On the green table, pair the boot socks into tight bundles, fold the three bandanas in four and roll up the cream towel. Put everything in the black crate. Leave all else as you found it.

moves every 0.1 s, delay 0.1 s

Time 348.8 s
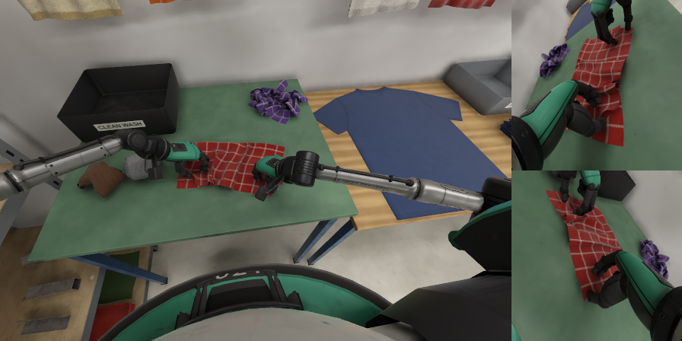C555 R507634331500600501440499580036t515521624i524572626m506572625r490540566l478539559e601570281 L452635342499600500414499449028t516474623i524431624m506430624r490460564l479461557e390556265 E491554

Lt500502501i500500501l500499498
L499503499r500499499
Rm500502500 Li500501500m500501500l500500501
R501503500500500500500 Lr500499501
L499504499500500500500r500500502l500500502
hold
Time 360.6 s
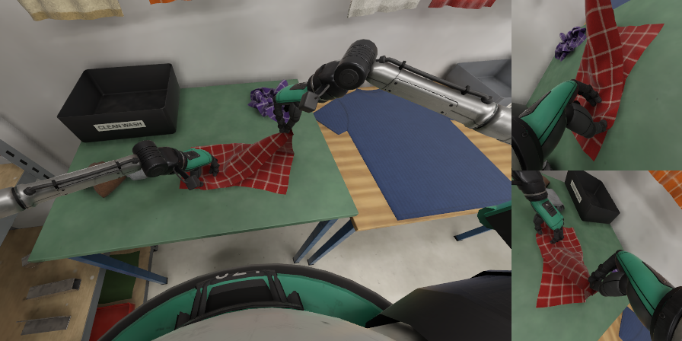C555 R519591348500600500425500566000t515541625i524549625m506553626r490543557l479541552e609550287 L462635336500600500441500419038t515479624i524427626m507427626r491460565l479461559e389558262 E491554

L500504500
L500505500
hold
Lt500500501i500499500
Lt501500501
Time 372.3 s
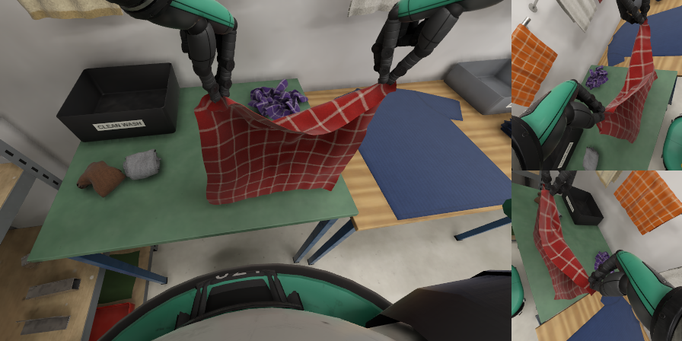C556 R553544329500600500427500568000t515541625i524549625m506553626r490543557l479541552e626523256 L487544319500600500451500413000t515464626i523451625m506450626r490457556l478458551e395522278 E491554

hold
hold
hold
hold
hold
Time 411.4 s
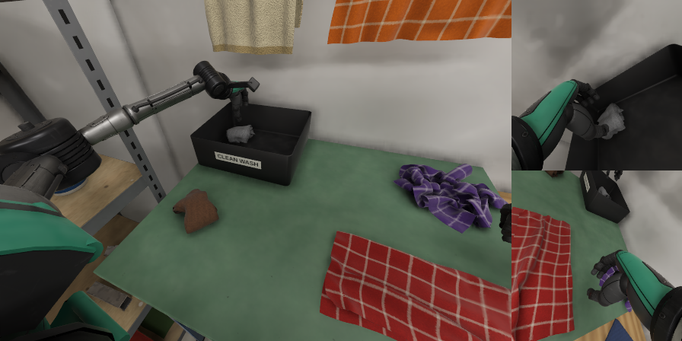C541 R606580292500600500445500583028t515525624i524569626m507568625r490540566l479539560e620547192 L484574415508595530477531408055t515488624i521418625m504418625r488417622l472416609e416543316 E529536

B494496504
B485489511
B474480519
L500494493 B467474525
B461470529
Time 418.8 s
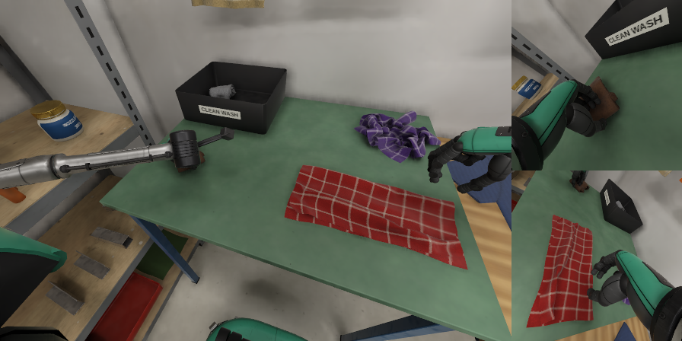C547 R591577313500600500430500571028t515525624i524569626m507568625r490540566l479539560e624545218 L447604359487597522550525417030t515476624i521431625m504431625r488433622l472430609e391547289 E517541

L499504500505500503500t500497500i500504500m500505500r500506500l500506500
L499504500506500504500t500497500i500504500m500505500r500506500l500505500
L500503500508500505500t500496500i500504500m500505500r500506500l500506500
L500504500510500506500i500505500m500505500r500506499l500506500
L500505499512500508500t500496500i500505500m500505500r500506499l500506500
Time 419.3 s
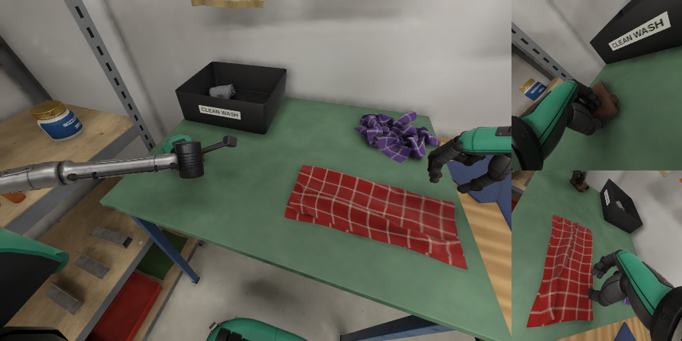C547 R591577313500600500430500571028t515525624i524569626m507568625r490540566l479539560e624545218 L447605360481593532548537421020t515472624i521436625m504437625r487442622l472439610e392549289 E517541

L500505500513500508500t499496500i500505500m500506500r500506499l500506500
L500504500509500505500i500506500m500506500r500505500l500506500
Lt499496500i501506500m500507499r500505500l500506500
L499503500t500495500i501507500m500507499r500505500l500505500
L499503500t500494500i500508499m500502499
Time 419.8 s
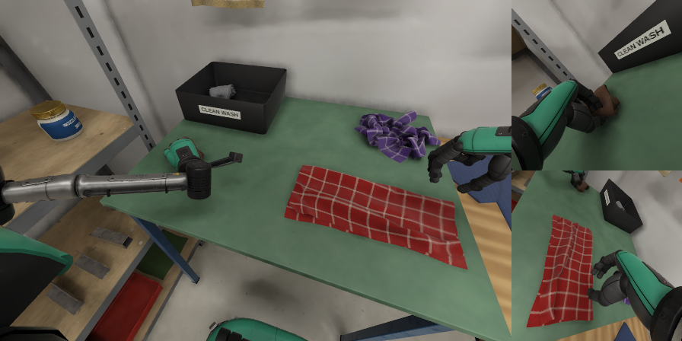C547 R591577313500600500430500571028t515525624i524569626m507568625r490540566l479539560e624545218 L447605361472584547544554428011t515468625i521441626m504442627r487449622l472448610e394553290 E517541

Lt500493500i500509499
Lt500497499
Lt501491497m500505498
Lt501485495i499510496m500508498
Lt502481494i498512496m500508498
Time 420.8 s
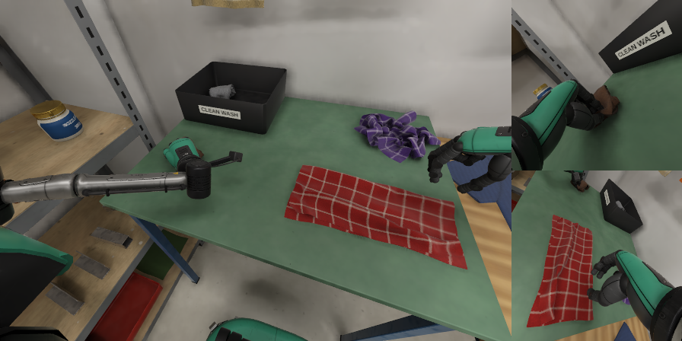C547 R591577313500600500430500571028t515525624i524569626m507568625r490540566l479539560e624545218 L447604360472584546544554428002t514464625i521447626m504446626r487452622l472451610e394553290 E517541

L496482504494498497500
L495479506492498496500
L493478508490498494500t502483494m500506497
L492480511488499492500
L490482514487499491500
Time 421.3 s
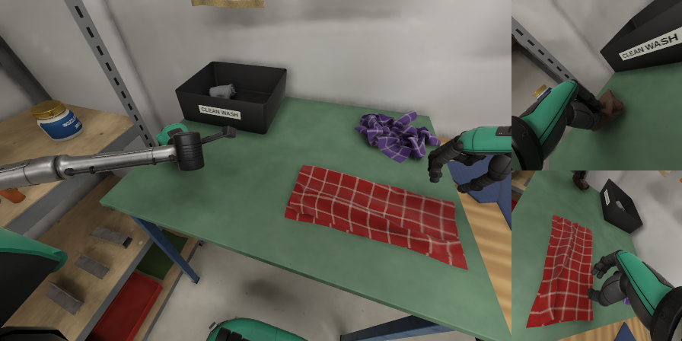C547 R591577313500600500430500571028t515525624i524569626m507568625r490540566l479539560e624545217 L444595363477592533550540423001t514463625i521447626m504447626r487453622l472451610e392548290 E517541

L490487515486499490500e495484499
L490491515486499490500i499512496e498488501
L489495515486499490500
L489498515486499490500
L489499516486499490500
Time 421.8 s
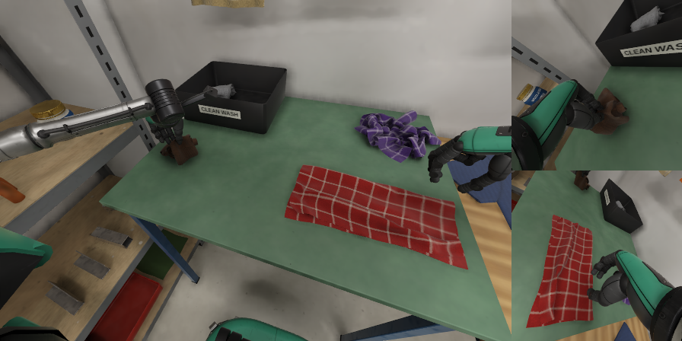C547 R591577313500600500430500571028t515525624i524569626m507568625r490540566l479539560e624545217 L440591369493599509556511418000t514463625i521448626m503448625r487453622l472451610e390542289 E517541

L489500516486500491500
L489501517486500491500m501505498
L489503516487500491500
L490506514489500491500
L491509511491500493500
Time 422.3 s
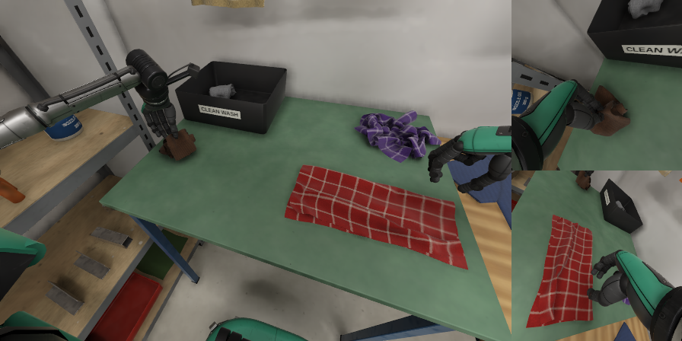C547 R591577313500600500430500571028t515525624i524569626m507568625r490540566l479539560e625545217 L435591377510598485556482419000t514463625i521449626m504448625r487453622l472451610e394542293 E517541

L493508508494500495500
L496505506497500497500
hold
L500501500
hold
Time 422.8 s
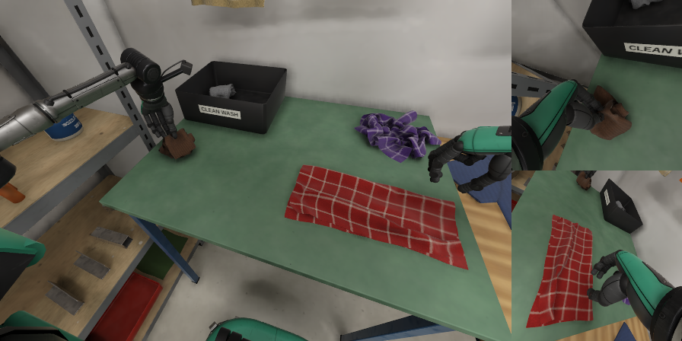C547 R591577313500600500430500571028t515525624i524569626m507568625r490540566l479539560e625545217 L433594380516596477554472421000t514464625i521449626m504448625r487453622l472451610e396543295 E517541

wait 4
L499499500
hold
L499499500499500500500
hold
hold
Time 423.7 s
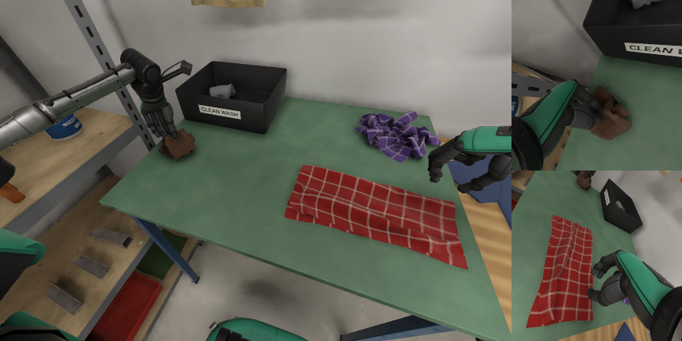C547 R591577313500600500430500571028t515525624i524569626m507568625r490540566l479539560e625545217 L432594379516596477554472421000t514464625i521449626m504448625r487453622l472451610e396543295 E517541

L499502501
L499505503500499500500
L498506504
L498505504
L498503503
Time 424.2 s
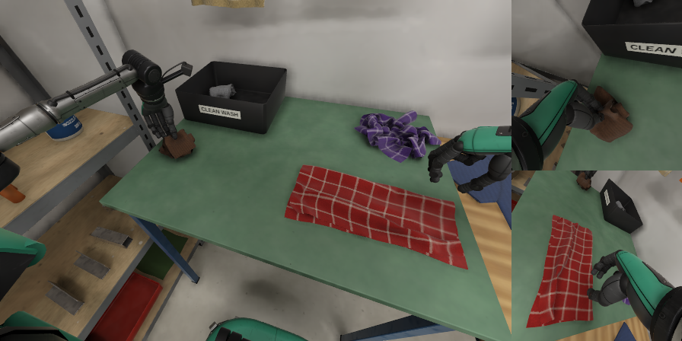C547 R591577313500600500430500571028t515525624i524569626m507568625r490540566l479539560e625545217 L432596380516596476555471421000t514464625i521449626m504448625r487453622l472451610e397543296 E517541

hold
hold
hold
L500499501t502485495i500508497m500503498r500498500l500498500
L499498501t502497498i500496500m500493500r499489501l498490501
L499498502t501510499i500483500m500487499r499476502l499479501
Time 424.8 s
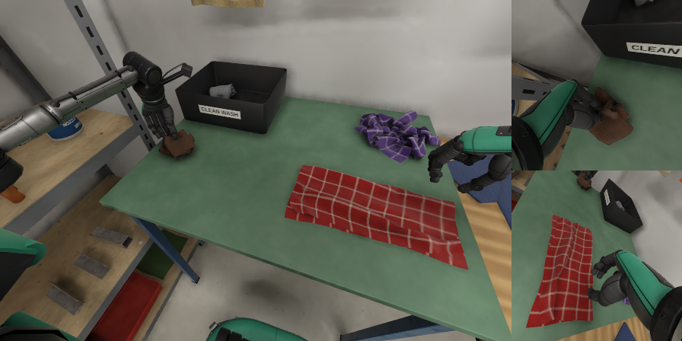C547 R591577313500600500430500571028t515525624i524569626m507568625r490540566l479539560e625545217 L432597381516596477555472421001t514464625i521449626m504448625r487452622l472450610e398544296 E517541

L498498502t501514500i500479500m500483500r500479500l501477500
L499498502t501516500i500481498m500485500r501486499l502485499
L499498502t500508500i500491499r501494498
L499498502l501497499
L498498502m500499500
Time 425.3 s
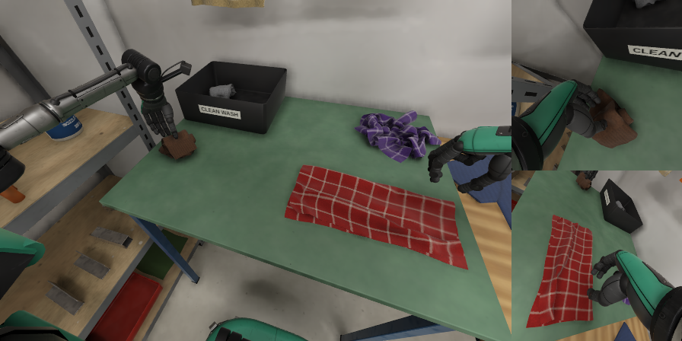C547 R591577313500600500430500571028t515525624i524569626m507568625r490540566l479539560e625545217 L431596383516596477555472421036t515479624i521427625m504428625r487428622l472427610e398544297 E517541

L498497502
hold
L499498501
L499498502
hold
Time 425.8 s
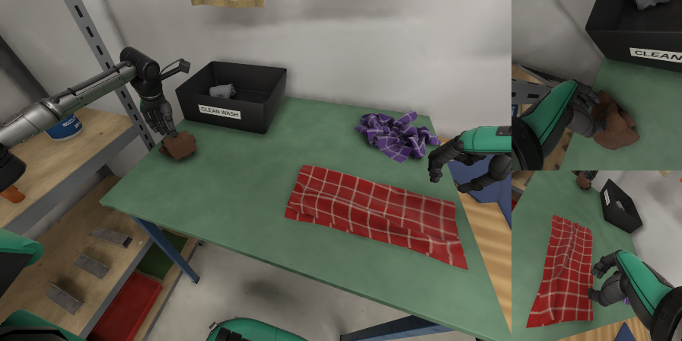C547 R591577313500600500430500571028t515525624i524569626m507568625r490540566l479539560e625545217 L430595383516596477555472421037t515479624i521428625m504427625r487427621l473425609e398543297 E517541

hold
hold
L499496500t500505500i500495500m500496500r500495500l500495500
L498491501t500510500i500490500m500490500r500490500l500490500
L498485501t500515500i500485500m500485500r500485500l500488500
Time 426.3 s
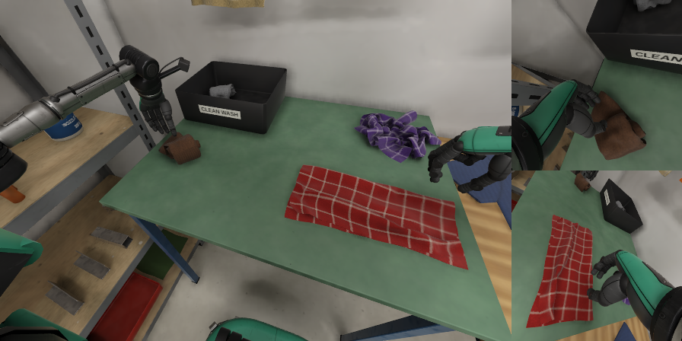C547 R591577313500600500430500571028t515525624i524569626m507568625r490540566l479539560e625545217 L430594384516596477555472421041t515481624i521425626m504425625r487424621l473422609e399543298 E517541

L499482501t500517500i500483500m500483500r500483500l500485497
L501480498501500501500t500515500i500485500m500485500r500486500l500487496
L504480495504500502500m500491500r500491500
L507482490508501505500
L509486485511501507500
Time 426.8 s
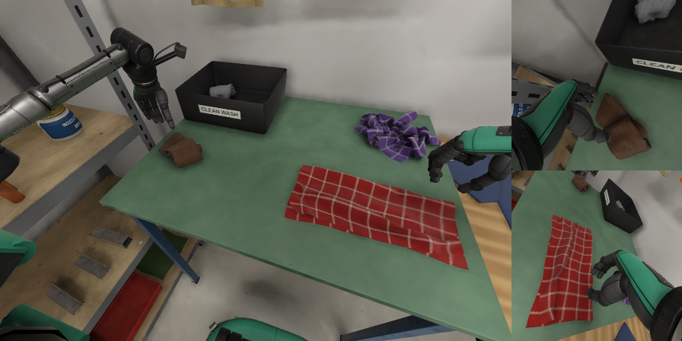C547 R591577313500600500430500571028t515525624i524569626m507568625r490540566l479539560e625545217 L430584383514597480555476420084t515502624i521403626m504404625r487403622l473403606e398541297 E517541

L511490482512501509500
L512493481512502508500
L512496483511502507500
L509498485510501506500
L507499489507501505500
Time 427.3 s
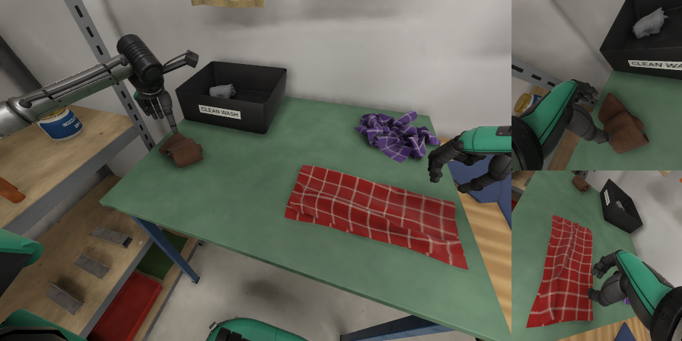C547 R591577313500600500430500571028t515525624i524569626m507568625r490540566l479539560e625545217 L435580376500600501555501416085t515503624i521403626m504403625r487403622l473402605e391540291 E517541

L505500492505501504500
L503500496
hold
hold
L500499500
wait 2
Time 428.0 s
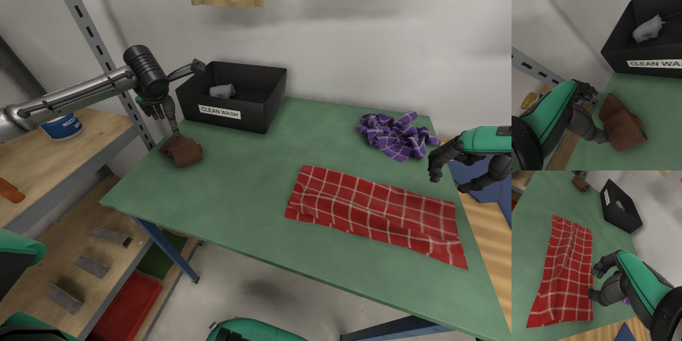C547 R591577313500600500430500571028t515525624i524569626m507568625r490540566l479539560e625545217 L437580373496600507554508416085t515503624i521403626m504403625r487403622l473402605e390540289 E517541

hold
L503502497502500501500t500494500i500505500m500506500r500506500l500515504
L506505493504500502500t500488500i500510500m500511500r500511500
L509509488505501504500t500488500i500511500m500512500r500512500e497498497
L510512486507501505500t500488500i500511500m500512500r500512500l500506500
L512515485508501506500t500490500i500511500m500511500r500510500l500505500
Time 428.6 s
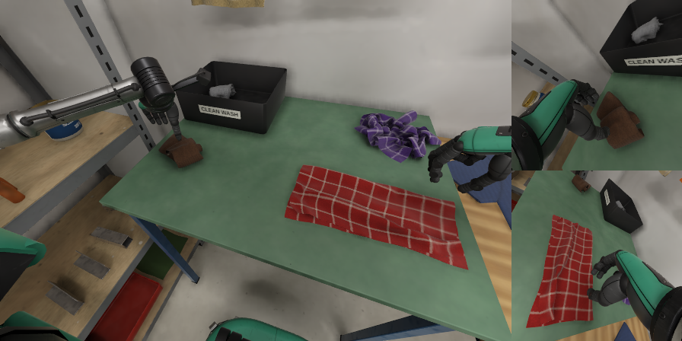C547 R591577313500600500430500571028t515525624i524569626m507568625r490540566l479539560e625545217 L439583370492599513553515416062t515492624i521414626m504415625r487414622l473417609e389539288 E517541

L513519484508501505500t500496500i500504500m500505500r500505500
L512521486507501504500t500497500i500505500m500504500r500504500
L510522488505501504500t500501500i500501500m500501500
L506524492503501503500t500495499i500504499m500502499
L503525495502501502500t500499500i500501500m500501500
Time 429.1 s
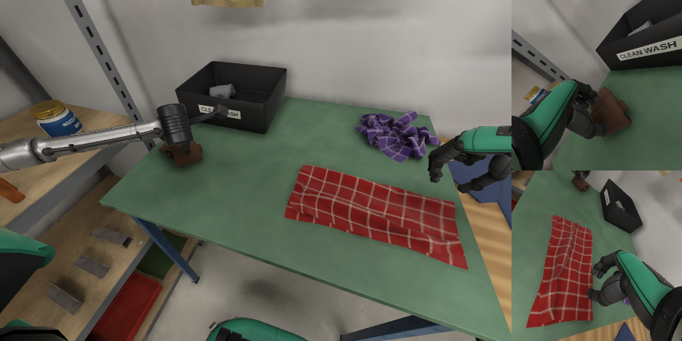C547 R591577313500600500430500571028t515525624i524569626m507568625r490540566l479539560e625545217 L445592363485596525550529418047t515485624i521422626m504423625r487423622l473421609e390543288 E517541

L501524498t500494500i500504500m500502500
L501520500t500500501i500499500m500500501
L500515500i500499500m500499500
L500511500t500502500
L500506500
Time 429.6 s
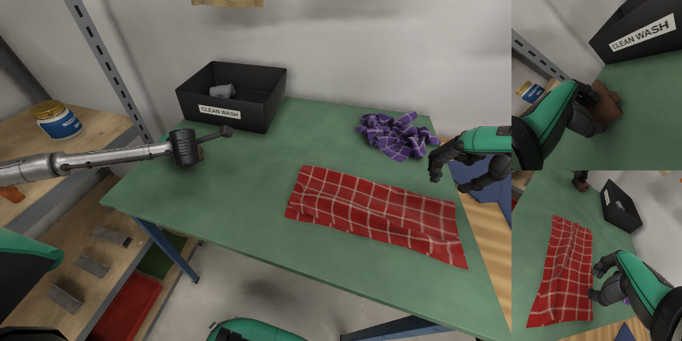C547 R591577313500600500430500571028t515525624i524569626m507568625r490540566l479539560e625545217 L445603363484595526549531418043t515482625i521424625m504424625r487423622l473421609e391547289 E517541

L500502500
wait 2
L499500500501500500500t500495500i500505500m500505500r500505500l500505500
L499500501502500500500
L499500502502500501500t500495500i500505500r500505500
L499501502502500501500t500495500i500505500m500505500r500505500l500505500
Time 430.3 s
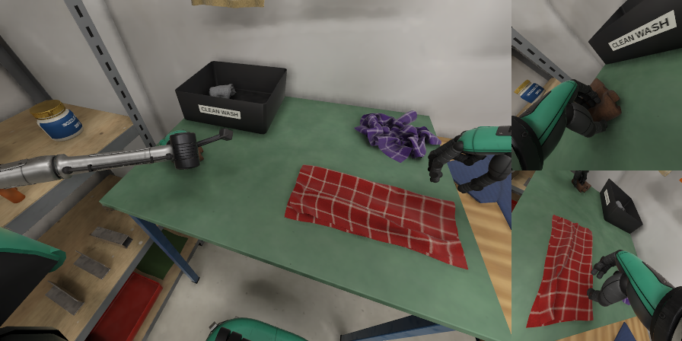C547 R591577313500600500430500571028t515525624i524569626m507568625r490540566l479539560e625545217 L445604363484595528549532419036t515479625i521427626m504428625r487428622l472426609e391547289 E517541

L499501501503500501500t500496500i500506500r500505500l500505500
L499501501503500502500t500496500i500506500m500505500r500505500l500505500
L499501501505500503500t500495500i500506500m500505500r500505500l500505500
L499501501506500504500t500495500i500506500m500505500r500505500l500505500
L499501501508500505500t500495500i500506500m500505500r500505500l500505500
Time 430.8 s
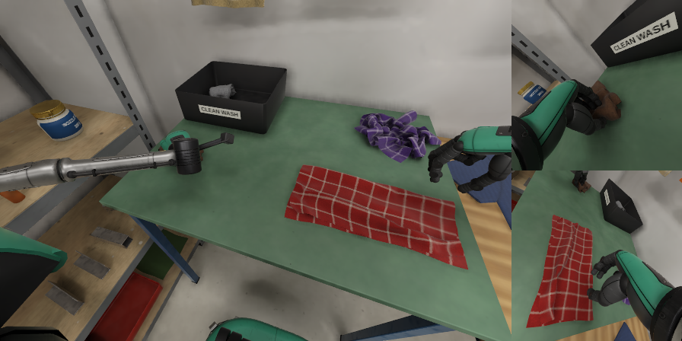C547 R591577313500600500430500571028t515525624i524569626m507568625r490540566l479539560e625545217 L444604364480592534547539421023t515473625i521435626m504434625r487435622l472433609e392548289 E517541

L499501501510500506500t500495500i500507500m500505500r500505500l500505500
L499502500512499507500t500494499i500507499m500505500r500506500l500506500
L500502500512499507500t500494500i500508499m500505500r500506500l500506500
L499503501508500505500t500494499i500508499m500506499r500506500l500506500
Lt500494499i500507499m500506499r500506500l500506500
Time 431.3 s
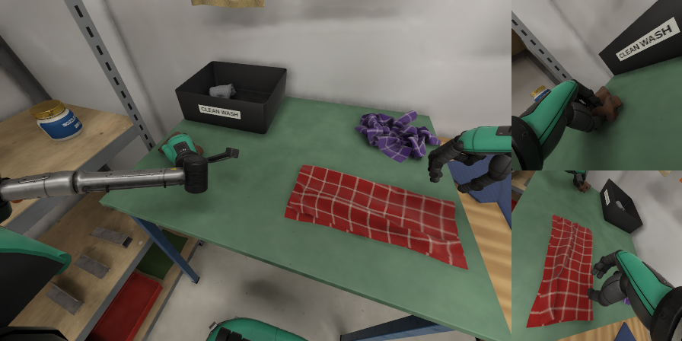C547 R591577313500600500430500571028t515525624i524569626m507568625r490540566l479539560e624545217 L444604365471582549543557430012t515468625i521442626m504440626r487443622l472442609e394552290 E517541

L499502501t500497499i499508499m500506499r500506500l501506500
L499502501500500500500i499504499m500506500r500507499l501506500
Lm500506499l501505500
Li500502498m500507499
Li500501499m500508499
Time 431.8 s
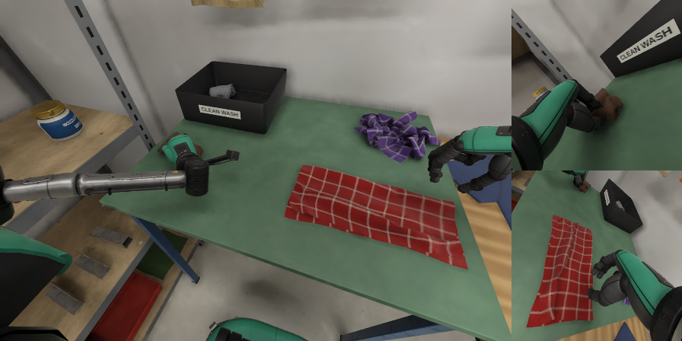C547 R591577313500600500430500571028t515525624i524569626m507568625r490540566l479539560e624545218 L444604366470581551542559431009t515470625i521447626m504445627r487451622l473450610e394553290 E517541

Li500500499m500506499r501502500
Lt500489497i500508497m501504497
Lt501483495i500511496m501505496
Lt501479494i499513495m501507496
hold
Lm501506497
hold
L500501500
L500497500
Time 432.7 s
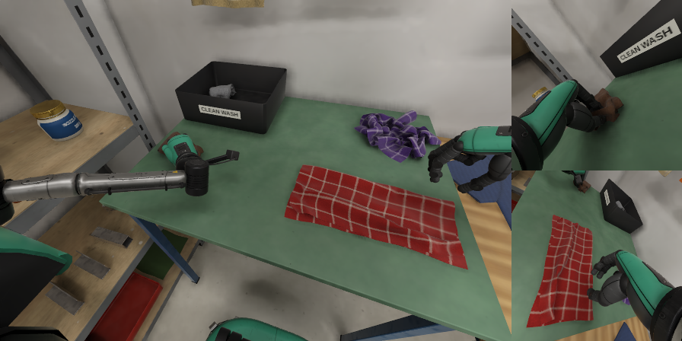C547 R591577313500600500430500571028t515525624i524569626m507568625r490540566l479539560e624545218 L444604366470581551542559431005t516469625i521450626m504448626r487452622l473451610e394553290 E517541

L500491500499501500500
L500484501498501499500
L500478501498502499500i499510496
L501475502498502499500
L501474502498502499500e494486498
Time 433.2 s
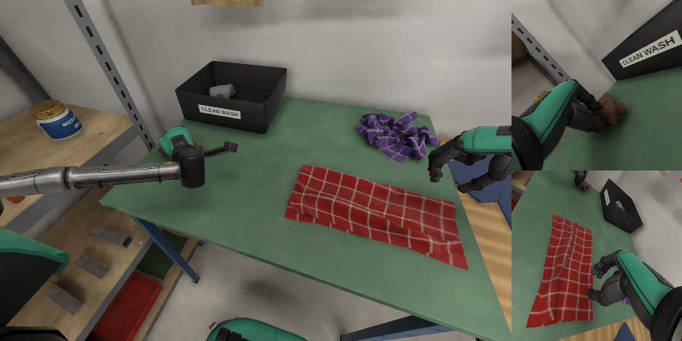C547 R591577313500600500430500571028t515525624i524569626m507568625r490540566l479539560e625545217 L444597366472582550541557429005t515469625i521451625m504448626r488452622l473451610e393550289 E517541

L502474503498503499500
L502474503498503499500
L502475503497503499500
L502474505497503499500
L503475505498504499500
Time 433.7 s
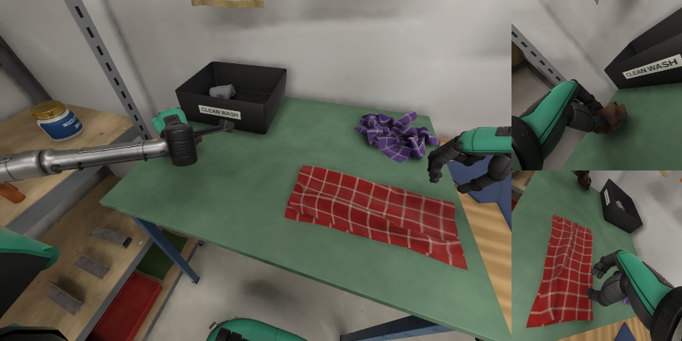C547 R591577313500600500430500571028t515525624i524569626m507568625r490540566l479539560e625545217 L445585367475585547538553425005t515469625i521451625m504448626r488452622l473451610e390544288 E517541

L504476506498504499500
L503478505498504499500
L503482505499503499500
L502487504499502499500
L501491503
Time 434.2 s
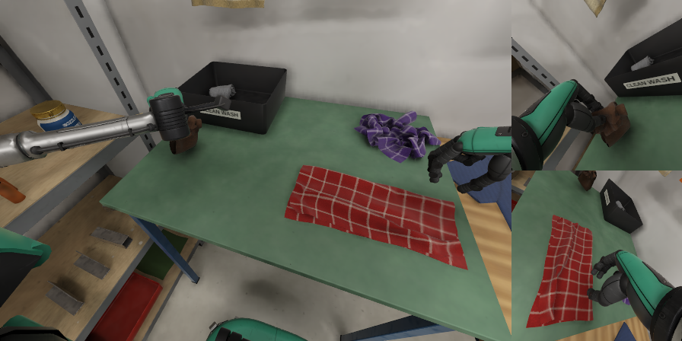C547 R591577313500600500430500571028t515525624i524569626m507568625r490540566l479539560e625545217 L447574370480586546535550421005t516469625i521451625m504448626r488452622l473451610e389541288 E517541

L500495501500501500500
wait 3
L500500500
hold
L502500499500501500500
L504500497499504500500
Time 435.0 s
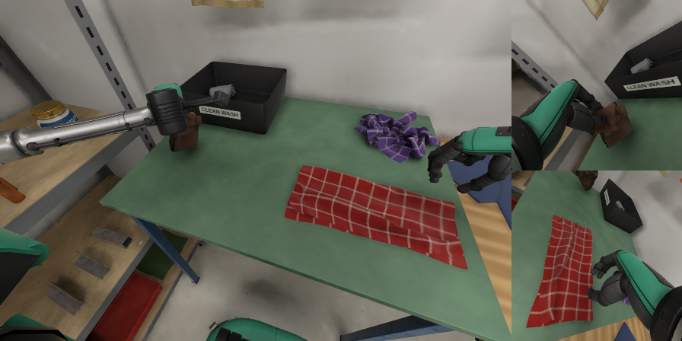C547 R591577313500600500430500571028t515525624i524569626m507568625r490540566l479539560e625545217 L447573371480587546534550420005t516469625i521451625m504448626r488452622l473451610e389540288 E517541

L508500495499508500500
L511499493498511500500
L514499491498514500500
L515499490498516500500
L515499489498517500500
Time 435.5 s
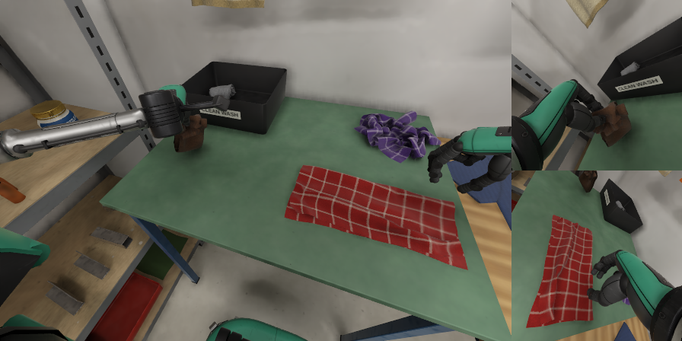C547 R591577313500600500430500571028t515525624i524569626m507568625r490540566l479539560e625545217 L452573368487588546522548415005t516469625i521451625m504448626r488453622l473451610e387539285 E517541

L516499489498517500500
L516499490498517500500m500505498
L516499490498517500500
L515499491498517500500
L515499491498517500500t500479494
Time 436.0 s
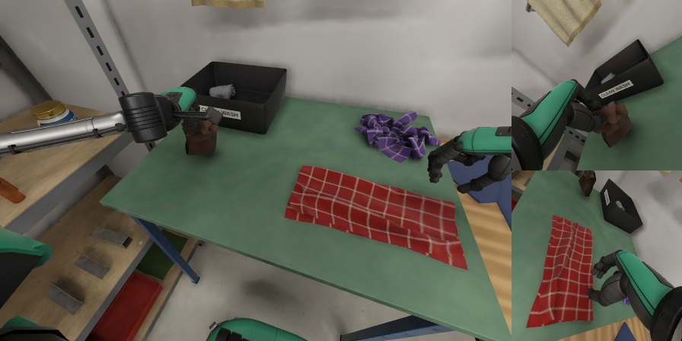C547 R591577313500600500430500571028t515525624i524569626m507568625r490540566l479539560e625545217 L460572363500589545496545411004t516469625i521451625m504449626r488453622l473451610e383536279 E517541

L515499491498517500500
L516499490497517500500m500505498
L516499490497517500500i499511496
L516499491498517500500
L515499491498517500500m501506497
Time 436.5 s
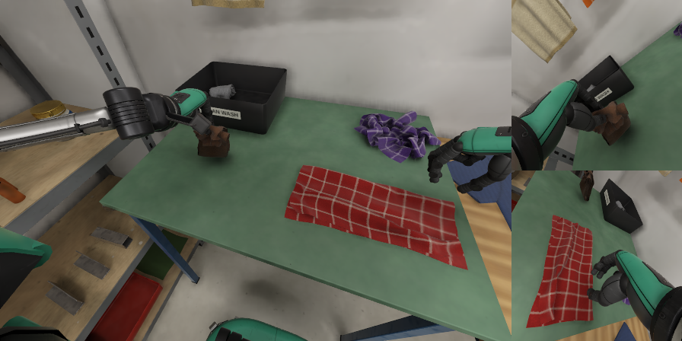C547 R591577313500600500430500571028t515525624i524569626m507568625r490540566l479539560e625545217 L469572358512591539469541414004t517469626i522451625m503449626r488453622l473451610e381533275 E517541

L516500491497517500500t500479493i497510496
L516499491498517500500
L515499492498515500500
L512498493499512500500
L509499495499509500500
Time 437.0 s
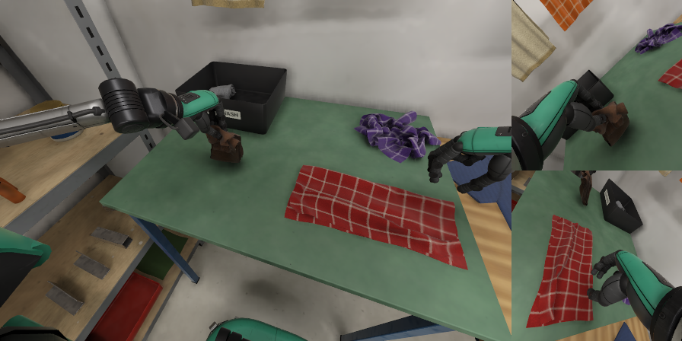C547 R591577313500600500430500571028t515525624i524569626m507568625r490540566l479539560e625545217 L477572353522592531446538425004t517469626i522450625m504450626r488453622l473451610e381533275 E517541

L506499497499506500500
hold
hold
hold
L500500499
